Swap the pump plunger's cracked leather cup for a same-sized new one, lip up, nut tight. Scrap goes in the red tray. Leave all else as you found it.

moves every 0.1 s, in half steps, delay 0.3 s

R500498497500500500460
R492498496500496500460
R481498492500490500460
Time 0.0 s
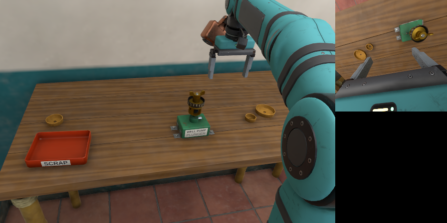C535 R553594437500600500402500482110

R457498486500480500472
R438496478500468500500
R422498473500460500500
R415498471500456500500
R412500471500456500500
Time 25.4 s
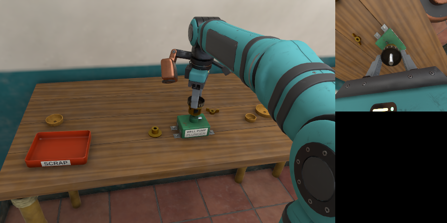C535 R528614427499600500470500405053

R499426498
R491426495
R457440486
R419456473
R386474464
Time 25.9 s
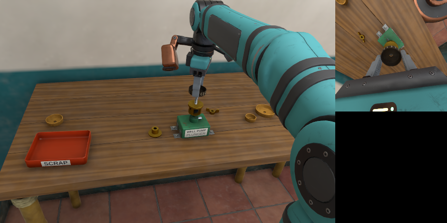C535 R528601427499600500470500405052

R371484458
R365494457
R365498457
R365504457
R365506457
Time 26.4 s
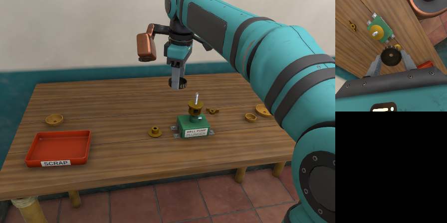C535 R508594421500600500470500405052

R367512456
R367516456
R368522458
R366528459
R369536459
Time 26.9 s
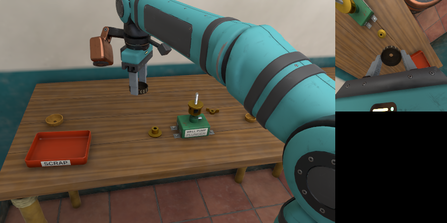C535 R479595412500600500470500405052

R372546460
R379556462
R386568464
R395584466
R408598469
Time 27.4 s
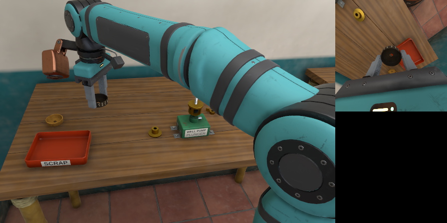C535 R451603403500600500470500405052

R426612475
R444620481
R464616488
R481600492
R493574495
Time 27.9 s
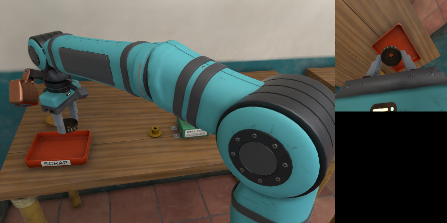C535 R430623397500600500470500405052

R500546497
hold
hold
R503500500
hold
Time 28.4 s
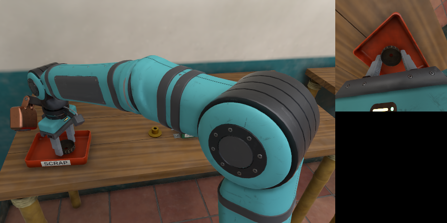C535 R426641396500600500470500405052

hold
R502498499500500500521
hold
hold
hold
hold
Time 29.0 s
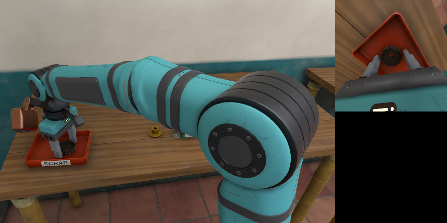C535 R426642396500600500470500405073

hold
R502482499
R501466502
R489442519
R477432542
R457442574
R443464598
R434484613
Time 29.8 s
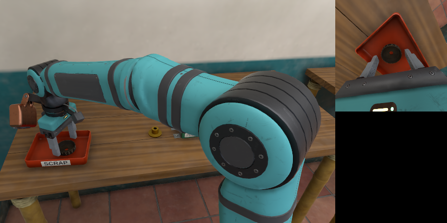C535 R426637397500600500470500405073

R432498617
R437512610
R443526598
R459534570
R477534542
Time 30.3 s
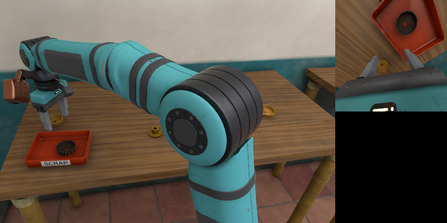C535 R414630417500600499470499405073

R491520515
R500508503
hold
hold
hold
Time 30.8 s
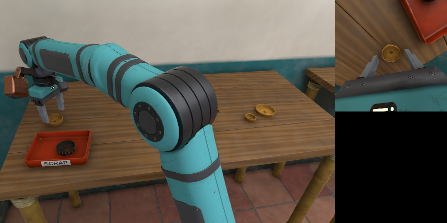C535 R405636432500600499470499405073

R500508500
R499520498
R497530500
R497530500
R498518501
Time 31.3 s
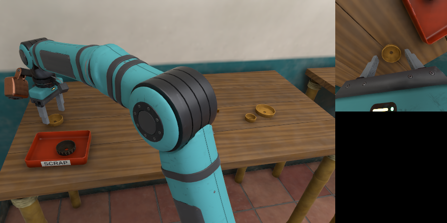C535 R405637432500600500470500405073

hold
hold
R503496497
hold
hold
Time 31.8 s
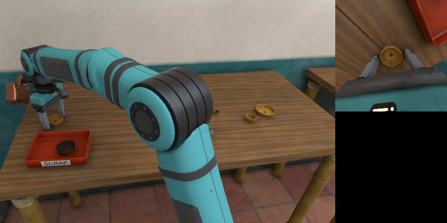C535 R404643432500600500470500405073

hold
R502498499500500500477
hold
hold
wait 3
R503482497500500500496
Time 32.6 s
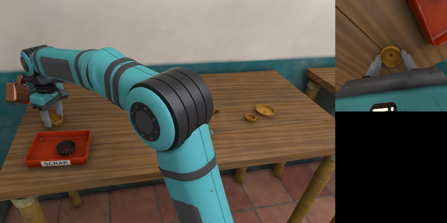C535 R404643432500600500470500405054

R504464499
R512430498
R522402498
R542384497
R562382496
R583392494
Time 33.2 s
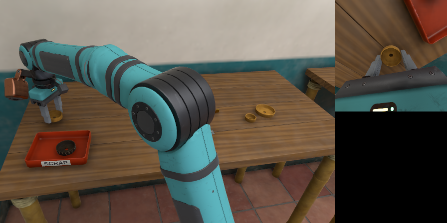C535 R405636432500600500470500405053

R599404495
R611420495
R619432494
R626444493
R630452492
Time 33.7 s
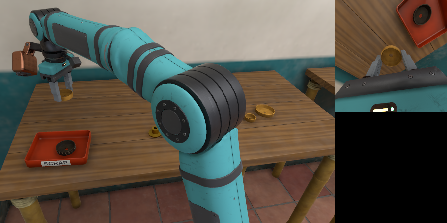C535 R420613431499600500470499405053

R633460493
R634466494
R634472494
R636476493
R636482493
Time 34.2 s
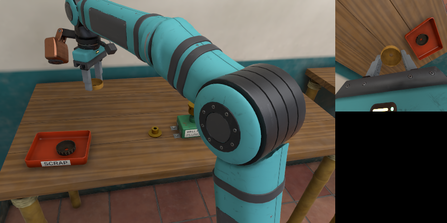C535 R447602430499600500470499405053

R637486492
R639488493
R639490493
R639492493
R636496493
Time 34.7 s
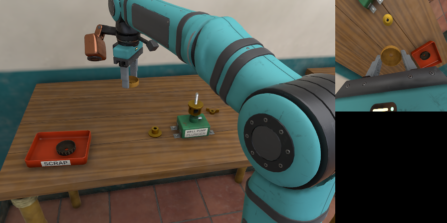C535 R476598429499600500470499405053

R636500493
R636502493
R633506493
R623510493
R594516496
